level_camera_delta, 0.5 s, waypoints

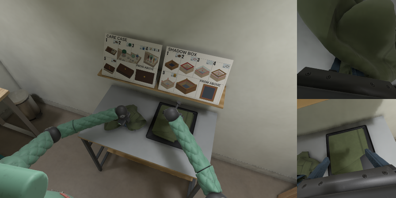R 183 1077 755, 19 81 56, 95 0 -32, 110. L -171 1284 815, 7 99 14, 45 -16 88, 29. Base. Camera 2101, 0 77 64, 100 -1 0

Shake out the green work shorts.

R500500500 L500501500500500500485 B500500500
